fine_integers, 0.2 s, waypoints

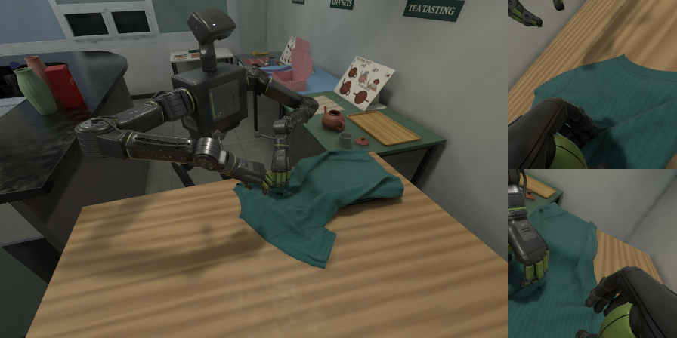R 466 -206 978, -3 22 -97, 69 71 14, 30, tips 15 24 124, 20 69 125, 4 69 125, -13 70 121, -28 72 109. L 411 -26 848, 0 1 -100, -58 82 0, 35, tips 15 -22 124, 21 -72 125, 4 -72 125, -12 -73 121, -27 -75 109. Base. Camera 841 -605 1488, -54 56 -63, 73 68 -3
46608,-20618,97824,-11143,-28057,-2997,3018,1537,2384,12409,2048,6904,12527,415,6900,12525,-1264,6990,12138,-2762,7175,10911,41080,-2560,84761,-9510,29880,65,3509,1510,-2205,12399,2088,-7223,12520,387,-7205,12489,-1219,-7273,12148,-2723,-7464,10932,0,0,0

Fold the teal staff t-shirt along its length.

46607,-20628,97812,-11143,-28054,-2999,2980,1464,2458,12412,2041,6825,12526,489,6917,12458,-1262,6995,12135,-2744,7168,10930,41033,-2619,83158,-9503,29873,52,3545,1522,-2175,12404,2086,-7216,12521,384,-7197,12493,-1222,-7265,12150,-2719,-7448,10932,0,1,-2
